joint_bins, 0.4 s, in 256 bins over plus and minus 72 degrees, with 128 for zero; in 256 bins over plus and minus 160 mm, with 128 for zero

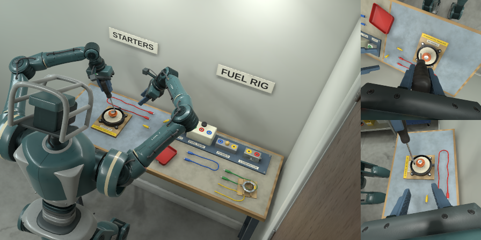R joints 122 33 -126 78 -26 68 104, 520 -116 199, -10 57 -82, 99 17 0, 50. L joints 108 26 -86 87 110 -89 -113, 477 46 238, 3 -24 -97, -4 97 -24, 29. Torso joints 386. Base. Camera -611 -584 1387, 66 16 -73, 32 -94 9

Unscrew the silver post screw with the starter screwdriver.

126 129 130 127 125 129 128 116 132 111 122 108 125 112 119 1 127 128 128 128
